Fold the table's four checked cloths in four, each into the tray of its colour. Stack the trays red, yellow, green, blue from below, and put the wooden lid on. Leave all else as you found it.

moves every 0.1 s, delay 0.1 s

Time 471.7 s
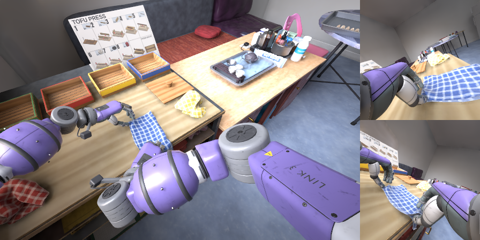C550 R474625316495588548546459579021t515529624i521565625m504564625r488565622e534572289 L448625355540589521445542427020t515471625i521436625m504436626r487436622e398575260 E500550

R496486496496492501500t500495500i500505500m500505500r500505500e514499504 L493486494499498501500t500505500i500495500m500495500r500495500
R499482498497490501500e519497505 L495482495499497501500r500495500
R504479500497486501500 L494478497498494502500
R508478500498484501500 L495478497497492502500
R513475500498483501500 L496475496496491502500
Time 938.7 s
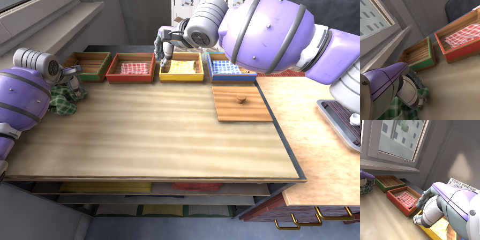C550 R486566369466592519466469589021t515529624i521564625m504564625r488565622e574534296 L403603372498600505536505407018t515472625i521439625m504439625r487442622e407569273 E500550

Lt500493500i500505500m500505500r500505500
Lt500493500i500506500m500506500r500505500
Lt500493500i500506500r500505500
Lt500492499i500506499m500506499r500505500
Lt500492499i500507498m500506499r500504500
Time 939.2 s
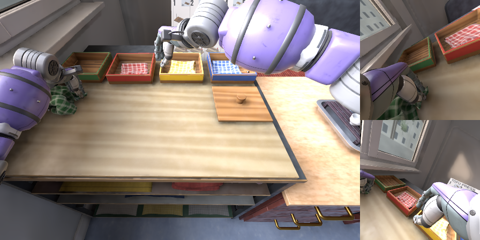C550 R486566369466592519466469589021t515529624i521564625m504564625r488565622e574534296 L403602372498600505536505407002t515465625i521447626m504447626r487449622e407569273 E500550

Lt500492500
Lt500494499
Lt502477491i499512495m501506497
Lt505462481i497522490m501512494
L500502500t506453472i497527486m501515492
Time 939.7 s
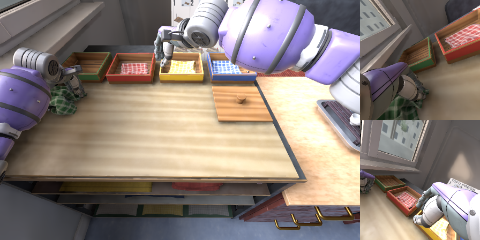C550 R486566369466592519466469589021t515529624i521564625m504564625r488565622e574534296 L403602372498600505536505407000t515463626i522449626m504449626r487452622e407569273 E500550

hold
Li496526486m502514492
L500502500
hold
Lm501514492
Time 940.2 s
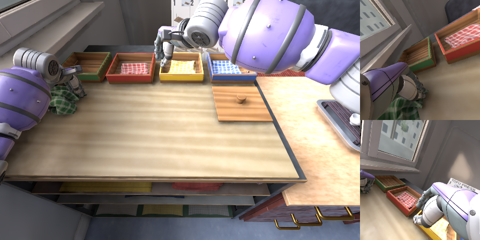C550 R486566369466592519466469589021t515529624i521564625m504564625r488565622e574534296 L403602372498600505536505407000t515462625i521450626m504450626r487452622e407569273 E500550

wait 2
L500499500
L500495500
L500490500
L500486500
L500485500
L500485500
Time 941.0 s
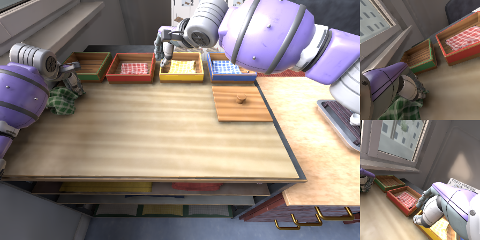C550 R486566369466592519466469589021t515529624i521564625m504564625r488565622e574534296 L403599372498600505536505407000t515462625i521450626m504450626r487452622e406568273 E500550

L500485500
L501484500501500501500
L501484499502500501500
L502486498502500501500
L502486498
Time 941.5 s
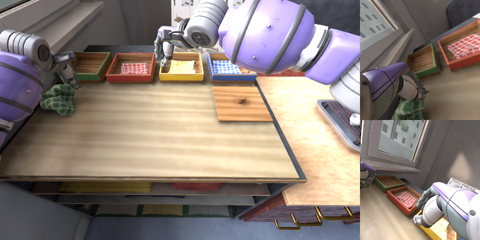C550 R486566369466592519466469589021t515529624i521564625m504564625r488565622e574534296 L403591372497600506536507407000t515462625i521450626m504450626r487452622e405566274 E500550

L503486498501500501500
L502488498501500501500
L502491499
L501495499501500500500
hold
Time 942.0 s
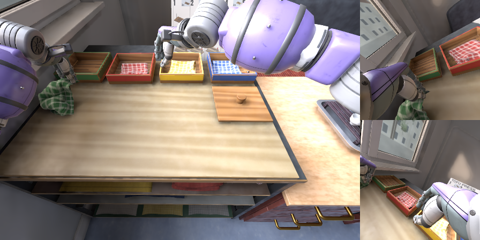C550 R486566369466592519466469589021t515529624i521564625m504564625r488565622e574534296 L404585371496600509536509407000t515462625i521450626m504450626r487452622e404565274 E500550

hold
hold
R504499497499501502500t500498500i500502500m500502500r500502500 L500494500
R508497494499503505500 L500485499501500500500
R513495491498504508500 L501475497502500501500
